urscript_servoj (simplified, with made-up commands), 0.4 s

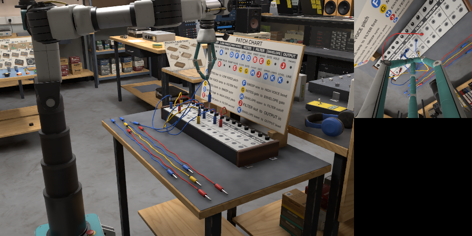R joints 96 28 -95 65 -85 90 16, 644 -117 266, 0 0 -100, -93 -36 0, 0, tips 0 -3 200, 5 3 202, -6 4 201. Torso joints 453. Base. Camera -19 -1448 607, 34 88 -34, 93 -37 -2
servoj([1.6763, 0.4857, -1.6578, 1.1301, -1.4762, 1.5723, 0.2741])
rq_move(255)
set_thumb([0.000, -0.003, 0.200])
set_index([0.005, 0.003, 0.202])
set_middle([-0.006, 0.004, 0.201])
set_torso([0.453])
set_base([0.000, 0.000, 0.0000])

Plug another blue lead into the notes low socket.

servoj([1.6961, 0.5702, -1.6516, 1.2111, -1.4736, 1.5935, 0.2718])
rq_move(234)
set_thumb([0.000, 0.009, 0.195])
set_index([-0.015, -0.009, 0.192])
set_middle([0.012, -0.007, 0.192])
